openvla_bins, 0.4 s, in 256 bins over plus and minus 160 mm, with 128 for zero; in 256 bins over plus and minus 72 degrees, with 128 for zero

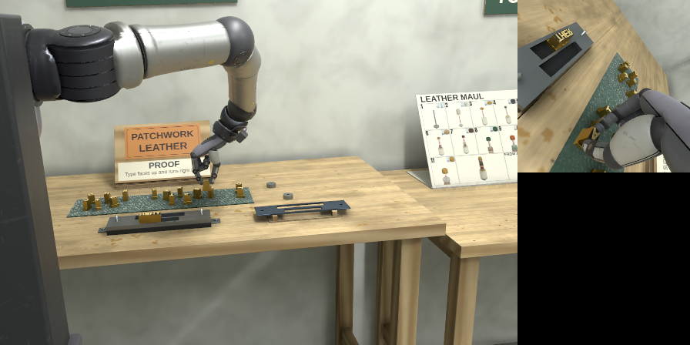R -131 18 1268, 3 96 29, -100 4 -1, 5, tips 13 26 104, 13 49 106, 5 38 53, -8 36 47. Base. Camera 435, -3 -96 -28

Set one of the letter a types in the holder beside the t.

107 138 95 127 74 112 0 128 128 128 128 128 128 128 128 128 128 128 128 128 128 128
